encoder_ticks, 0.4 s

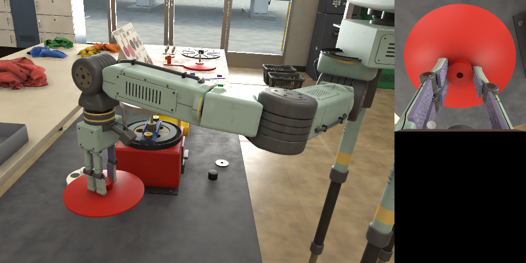R joints -60 96 87 84 -96 -94 0, 777 177 135, 0 0 -100, -42 -91 0, 36. Torso joints 615. Base. Camera 568 794 554, 1 -91 -42, -100 -4 6
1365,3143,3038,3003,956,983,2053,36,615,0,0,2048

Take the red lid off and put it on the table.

1360,3064,3078,2989,1030,1032,2044,27,618,0,0,2048
